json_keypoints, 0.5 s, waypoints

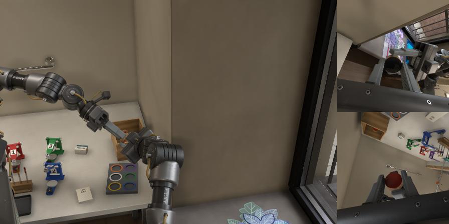R 512 248 303, -12 92 -36, -84 -29 -46, 36. L 497 265 315, 58 -63 -52, -15 -70 69, 36. Camera 193 -846 1091, 34 79 -51, 92 -40 -1
{"right": {"points": [525.9, 136.8, 346.7, 535.1, 255.8, 316.1, 488.2, 239.8, 290.5]}, "left": {"points": [426.9, 340.3, 376.7, 492.5, 245.1, 334.2, 500.7, 284.4, 295.5]}}

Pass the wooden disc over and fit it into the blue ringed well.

{"right": {"points": [525.3, 137.1, 346.6, 530.4, 254.7, 313.8, 491.8, 241.5, 292.7]}, "left": {"points": [426.9, 339.9, 376.6, 490.6, 235.2, 343.4, 502.8, 293.3, 286.2]}}
